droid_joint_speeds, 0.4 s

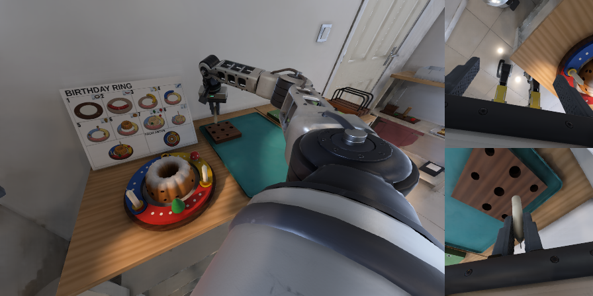R joints 82 69 -76 70 -111 88 64, 487 -570 123, 13 -27 -95, 90 44 0, 14. L joints 105 25 -86 86 -77 101 -118, 465 91 235, 0 0 -100, 0 -100 0, 110. Torso joints 355. Base. Head -54 40. Camera 89 -69 438, 45 -62 -64, -81 -58 0

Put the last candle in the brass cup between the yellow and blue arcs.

[0.05, -0.17, -0.08, 0.58, 0.00, 0.23, 0.71, 0.92, 0.00, 0.00, 0.00, 0.00, 0.00, 0.00, 0.00, 0.00, 0.001, 0.000, 0.000, 0.000, 0.00, 0.00]
